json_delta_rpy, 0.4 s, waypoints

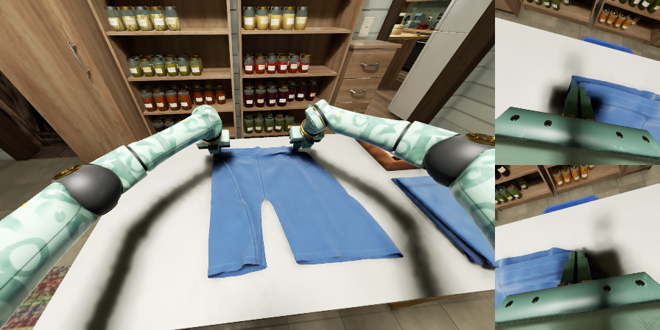R 734 -267 30, 50 -1 -87, -2 -100 0, 3. L 735 59 29, 50 -2 -87, -1 -100 2, 3. Base. Head -6 43. Camera 203 -8 436, 73 -7 -68, -10 -100 0

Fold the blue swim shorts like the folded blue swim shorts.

{"right": {"position": {"x": 4.7, "y": 0.5, "z": -0.8}, "rotation": {"roll": 0.0, "pitch": -0.5, "yaw": 0.0}, "grip": 0.01}, "left": {"position": {"x": 0.6, "y": -0.2, "z": 0.1}, "grip": 0.00}, "base": {"forward": 0.2, "left": 0.0, "turn_left": 0.0}, "head": {"pan": 0.0, "tilt": -0.1}}
